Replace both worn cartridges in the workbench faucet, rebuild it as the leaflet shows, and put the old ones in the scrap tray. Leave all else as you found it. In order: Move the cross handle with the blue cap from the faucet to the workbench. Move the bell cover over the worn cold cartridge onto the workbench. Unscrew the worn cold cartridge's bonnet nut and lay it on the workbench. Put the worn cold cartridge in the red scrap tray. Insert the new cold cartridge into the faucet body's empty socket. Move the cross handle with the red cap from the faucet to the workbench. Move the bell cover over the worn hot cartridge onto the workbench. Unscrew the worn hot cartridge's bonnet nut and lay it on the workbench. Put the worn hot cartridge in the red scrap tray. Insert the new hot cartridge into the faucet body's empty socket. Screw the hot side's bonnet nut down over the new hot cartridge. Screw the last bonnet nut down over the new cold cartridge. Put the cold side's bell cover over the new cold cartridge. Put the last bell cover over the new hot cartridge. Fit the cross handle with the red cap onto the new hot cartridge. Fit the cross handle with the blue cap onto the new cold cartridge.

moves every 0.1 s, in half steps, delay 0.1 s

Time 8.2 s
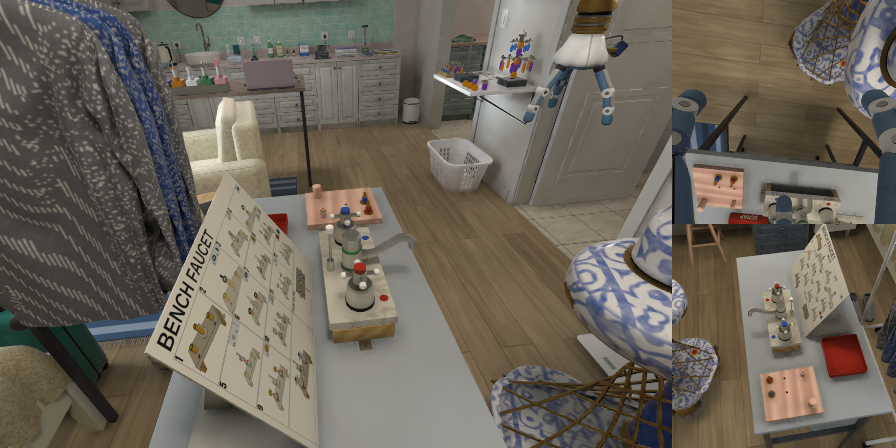C534 R622553431500600500473500404142t500418647i571541647m429541647e676485369

hold
R491502496500502500500t500506500i495497500m505497500
R478506490500506500500t500512500i490494500m510494500
R456512479498510499500t500511500i490494500m510494500
R434520469498512499500t500509499i491495499m509495499
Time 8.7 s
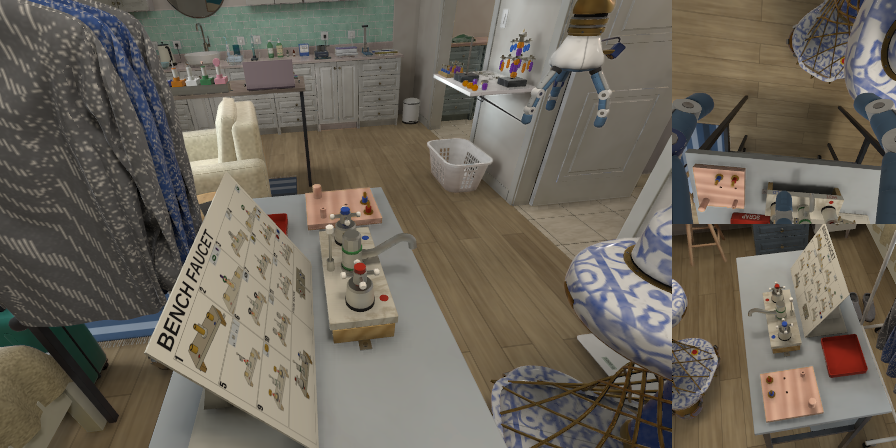C534 R618554429500600500470500405130t500427647i563536647m437536647e675485369

R417524462500512500500t500506500i491495500m509495500
R411524457500512503500t500505500i490495500m510495500
R407526455499512502500t500506500i490494500m510494500
R407526455499514502500t500507500i490494500m510494500
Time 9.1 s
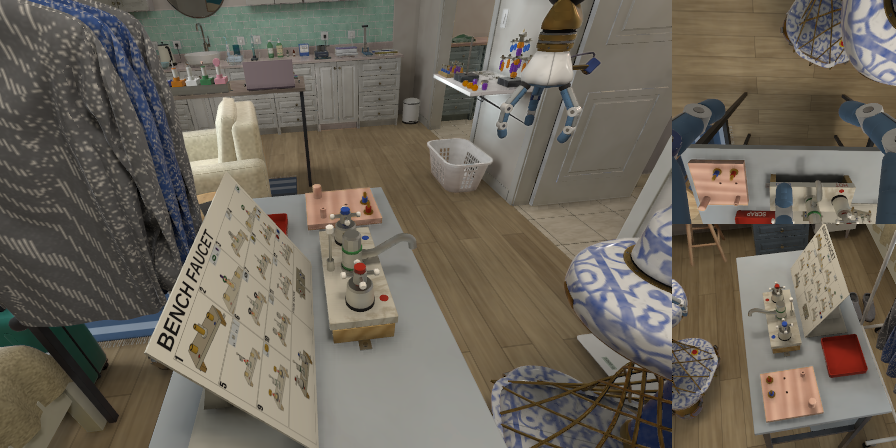C534 R600559420500600500461500408107t500435647i552530647m448530647e665484370

R406526456499514502500t500508500i490494500m510494500
R407526455499514502500t500508500i490494500m510494500
R406526453502514501500t500508500i490494500m510494500
R404526455502514501500t500508500i490494500m510494500
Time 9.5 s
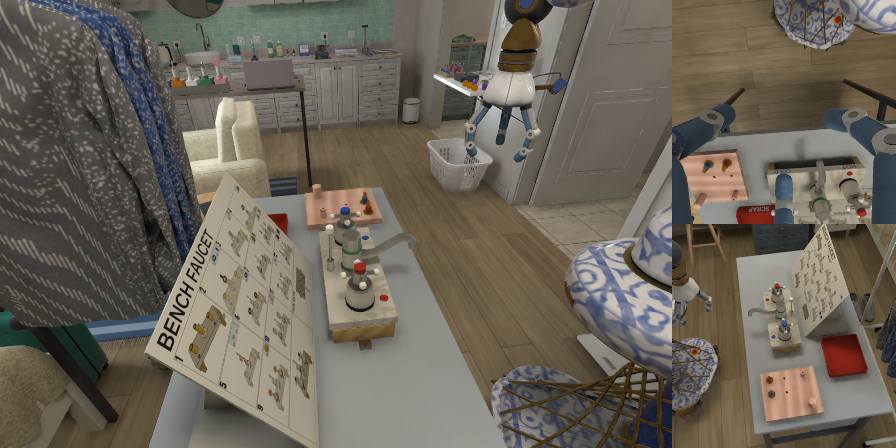C534 R580565410501600500452500412083t500445647i540523647m460523647e650484370

R409526459500512503500t500509500i489494500m511494500
R412526458499512502500t500510500i489494500m511494500
R429518465499512502500t500512500i489494500m511494500
R452512478500510503500t500512500i495497500m505497500
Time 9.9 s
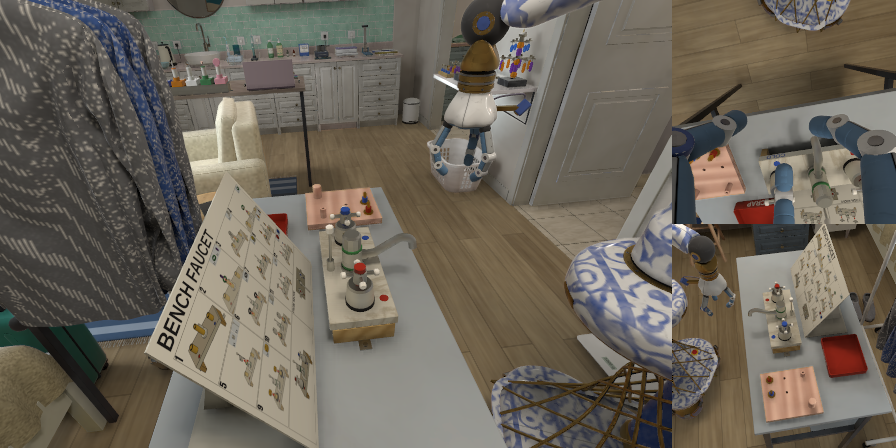C534 R560571400501600500444501417056t500456647i528516647m472516647e634487369

R475506490500506503500t500512500i495497500m505497500
R491502496t500513500i497498500
Rt500504499i493496498m507496498
Rt500514494i479488490m521488490
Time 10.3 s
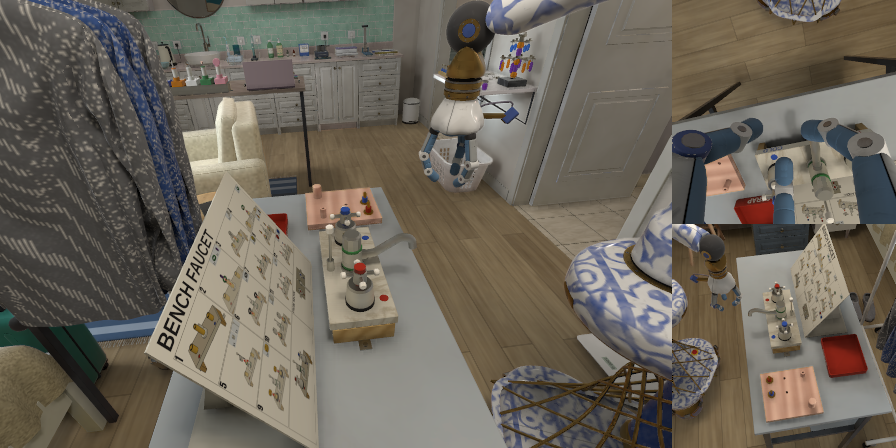C534 R555572398500600500440500420037t500472647i522513647m478513647e628489368

Rt500504500i500499500m501500500
Rt500509498i493496497m507496497 B502498501
Rt500497503i510506504m490506504 B507494504
B514488508
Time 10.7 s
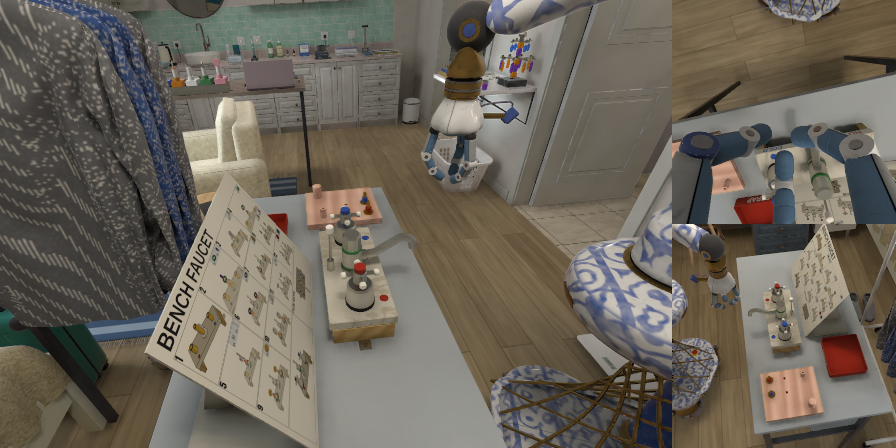C534 R555572398500600500441500420017t500480645i513507644m487508644e628489368

Rm492504503 B520481511
B526476514
B532471517
B537467521
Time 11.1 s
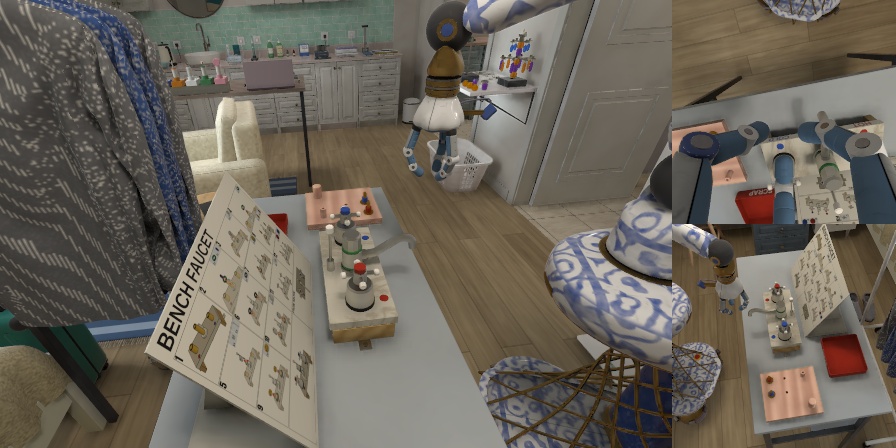C534 R548572404500600500443500418031t500476647i520512646m480512646e622489376

B540464523
B543462523
B544461524
B544461524
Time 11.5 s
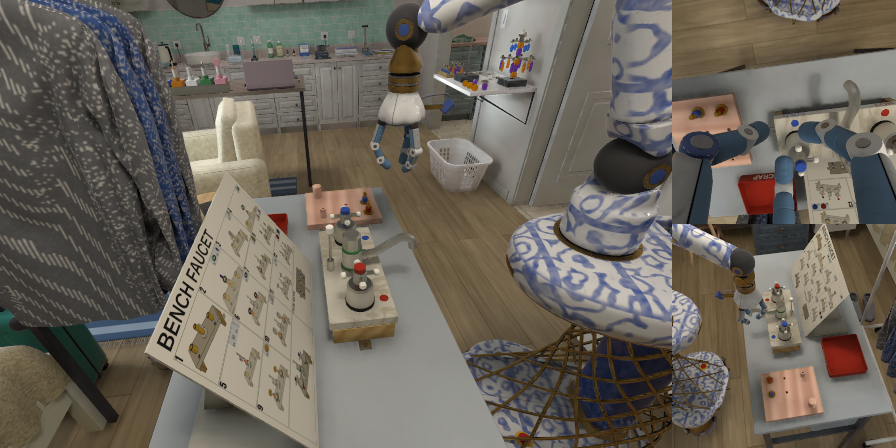C534 R531572417500600500450500414031t500476647i520512646m479512647e609489393

B543462524
B542464523
B538466521
B533470518
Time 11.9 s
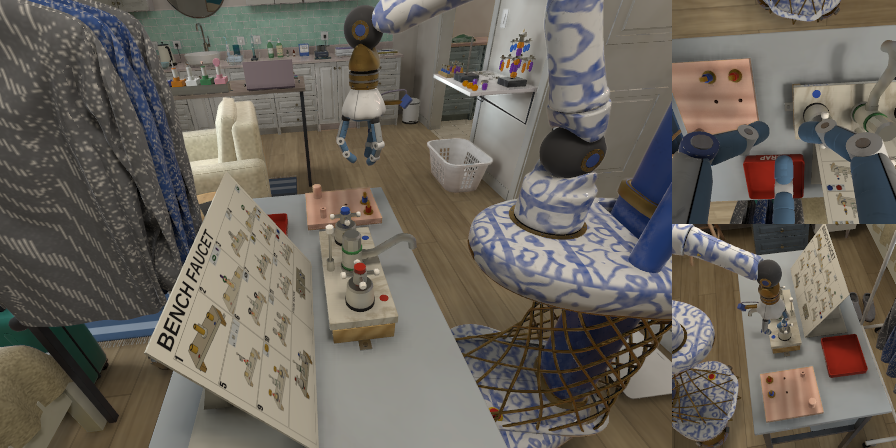C534 R513572427500600500456500410031t500476647i520512646m479512647e592489409

B529474516
B524479513
B517484510
B510491506
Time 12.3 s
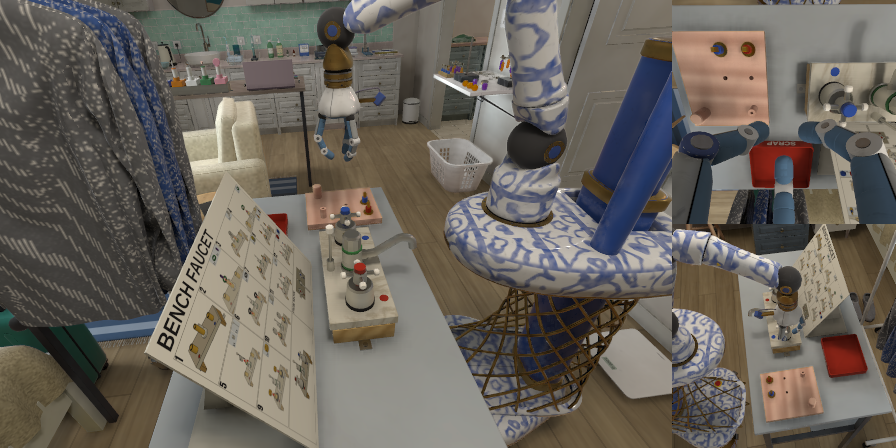C534 R502572433500600500460500408031t500476647i520512646m479512647e580489420

B504496502
hold
hold
hold
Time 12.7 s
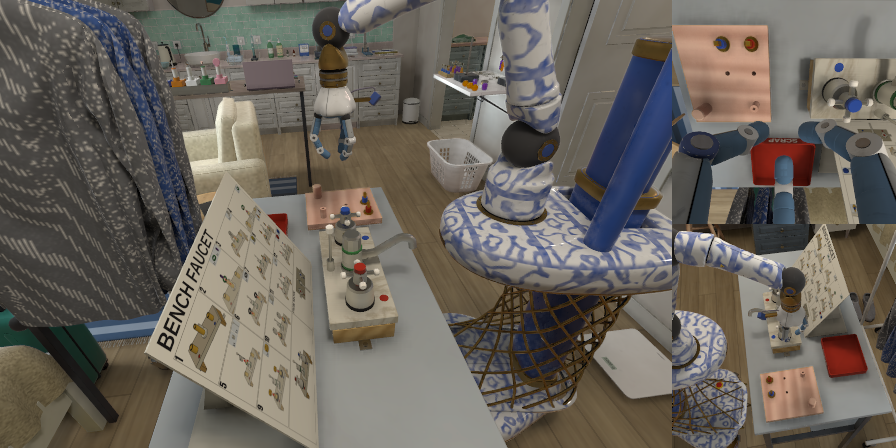C534 R500572434500600500461500408031t500476647i520512646m479512647e578489422

hold
R502506487
R505516469
R506530446
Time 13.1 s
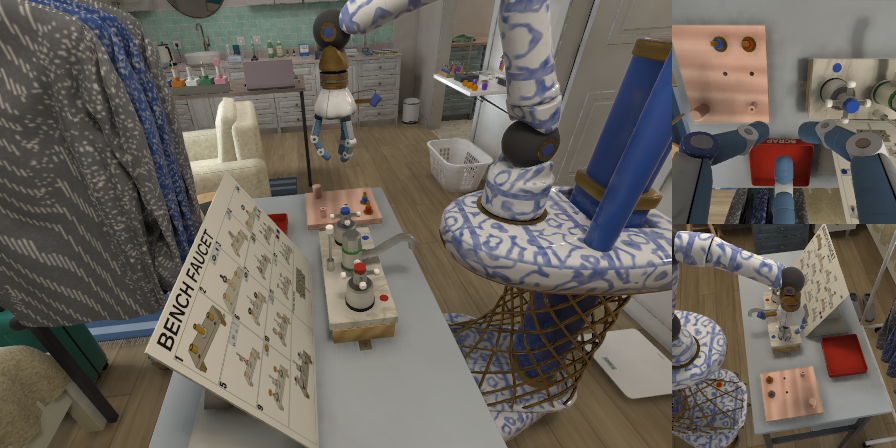C534 R500573432500600500461500408031t500476647i520512646m479512647e578489422

R508542425500502500500
R511546415
R510544416
R508534437
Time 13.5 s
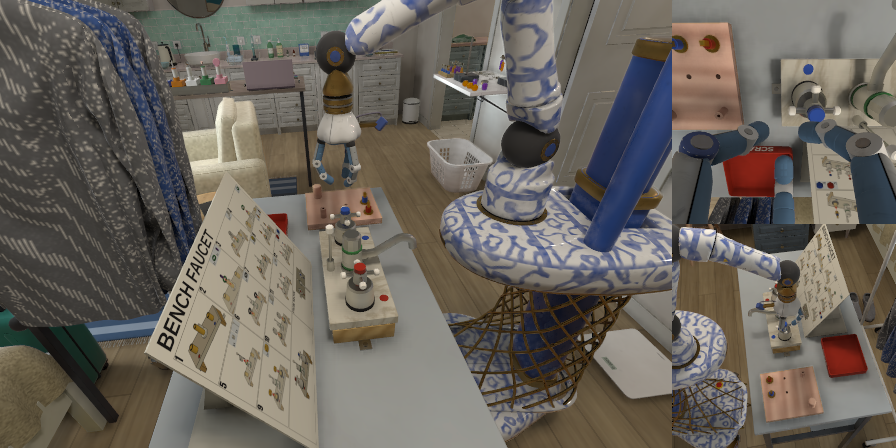C534 R502582416500600500460500408031t500476647i520512646m479512647e578489418

R506522460
R503510482
hold
hold
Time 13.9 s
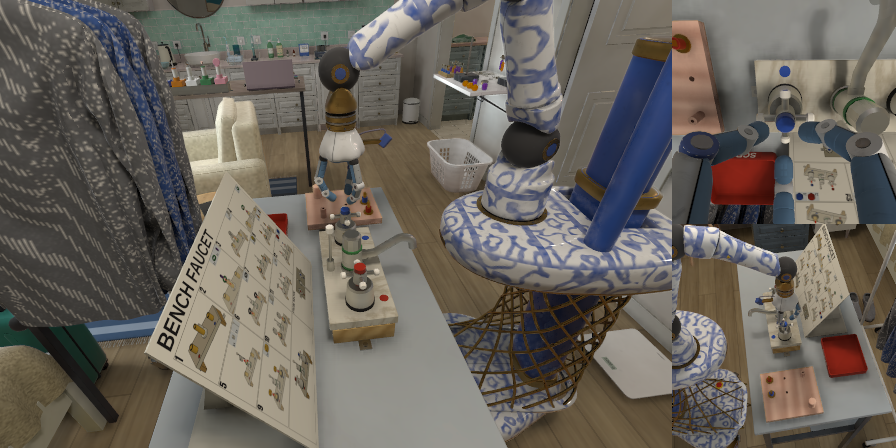C534 R503587408500600500460500408031t500476647i520512646m479512647e577490415

hold
R501506498
R501514498
R501524498
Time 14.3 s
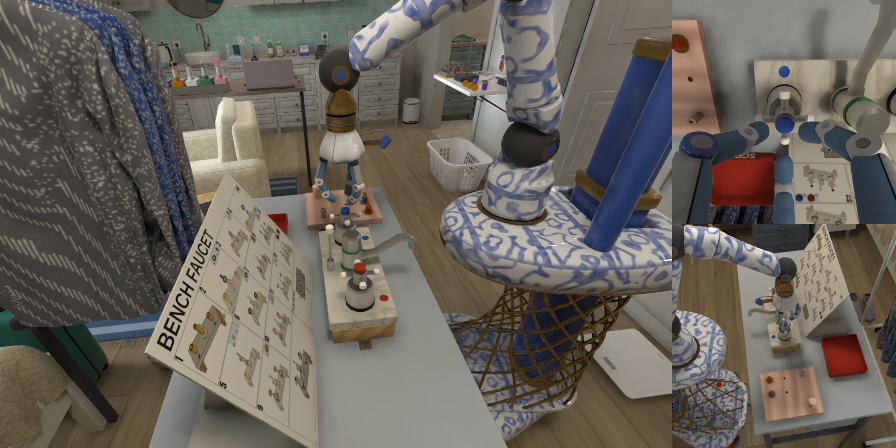C534 R503588408500600500460500408031t500476647i520512646m479512647e577490415

R502532501
R502530501
R500522500t500503500i499499501m502499500
R500512500t500505500i497498501m504498500
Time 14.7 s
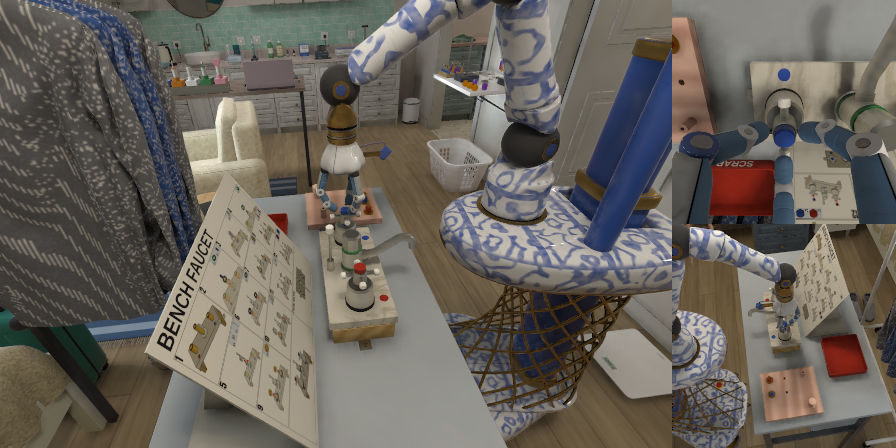C534 R503594408500600500460500408031t500476647i520512646m479512647e575491414

R500506500t500505500i496498500m504498500
Rt500505500i495497500m504498500
Rt500505500i495497500m504498500
Rt500501499i498499499m502499499
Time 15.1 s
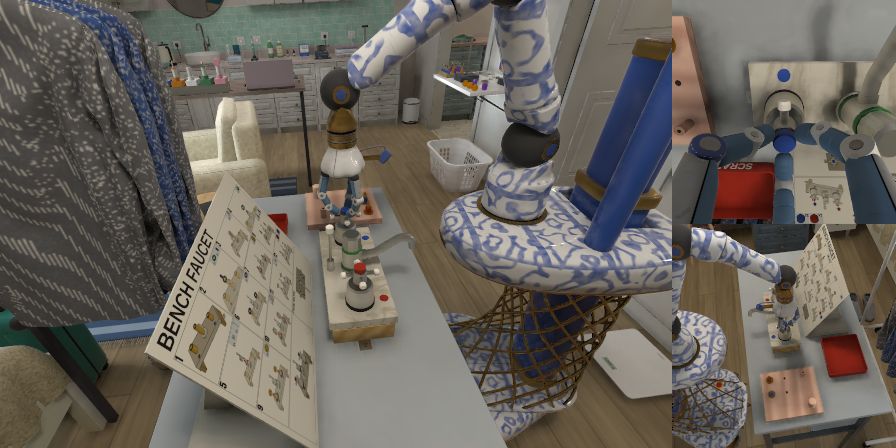C534 R503595408500600500460500408021t500482647i516510647m484510647e574491414

Rt500504498i494497497m505497497
Ri494496496m505497497
Rt500505498i494496497m506497498
R500498500t500505498i493496497m506497498
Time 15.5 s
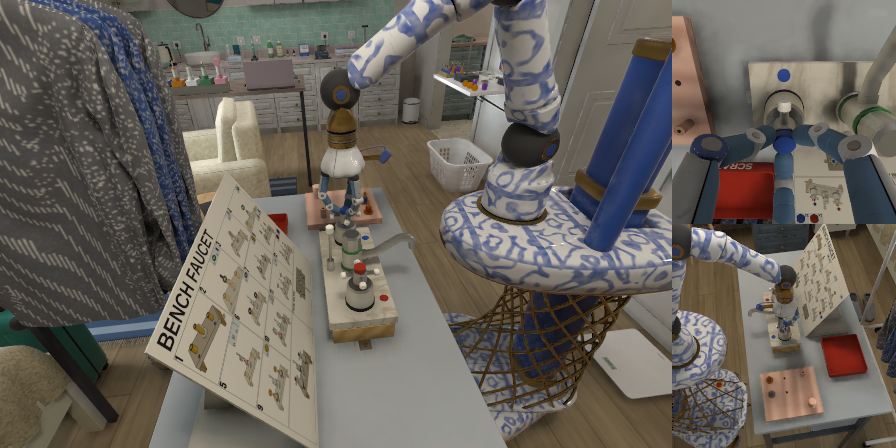C534 R503595408500600500460500408018t500483646i515509646m486508646e574491414

R500488500i494496497
R500476500500502500500
R502462501500506500500t500505498
R503454500500512500500
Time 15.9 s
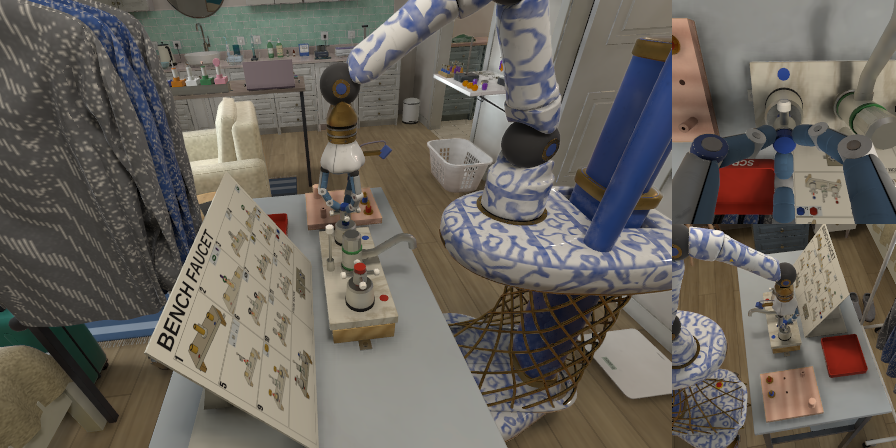C534 R503592408500600500459500409017t500484646i515509646m486508646e575491414

R514464500500520500500
R532484503500526500500t500506497i492495496m506496496
R552514502500528500500t500507497m507496496
R568540504500530497500t500508497i490494495m508495496
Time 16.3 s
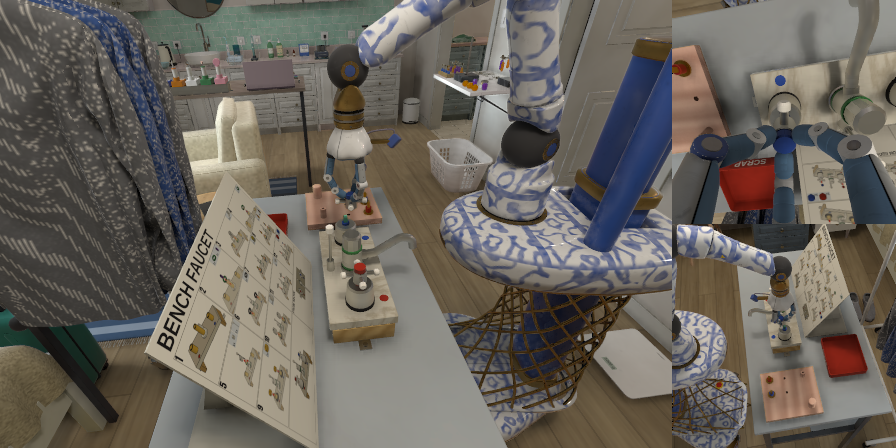C534 R508586408499600500445500417017t500484646i515509646m486508646e581488416

R573556504500532497500
R573566504500534500500
R568572504500534500500
R559578502500532500500
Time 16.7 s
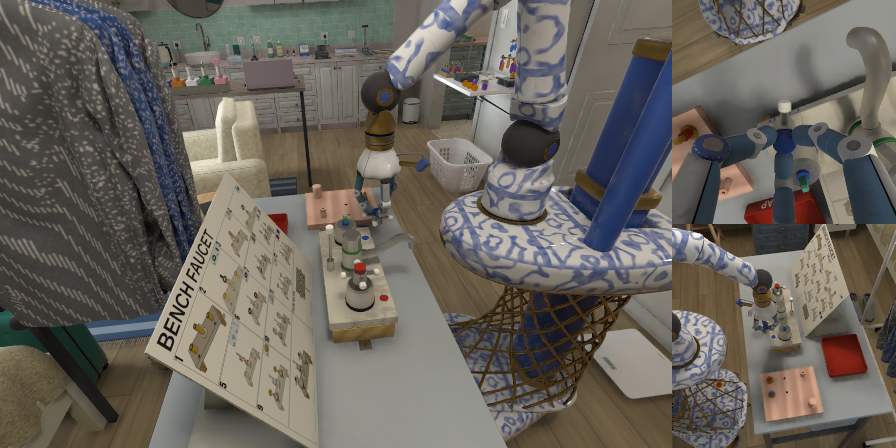C534 R522597409500600500428500431016t500484646i515509646m486508646e587486418

R545582502501530498500
R530580502501528498500e457516467
R516566501500522500500e457518467
R506546499500516500500
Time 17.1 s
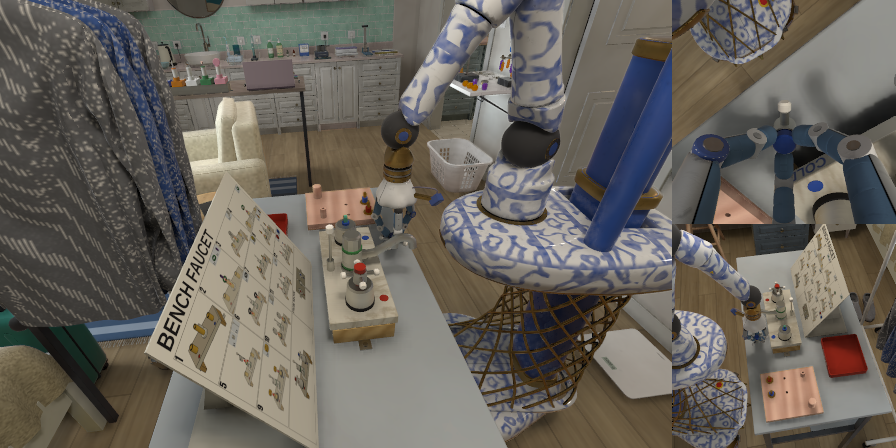C534 R533617409500600500413500451016t500484646i515509646m486508646e582488414

R502530501
R499518502
R500508500499500502500t500506497i492494496m507496497
Rt500505498i494495497m505497498
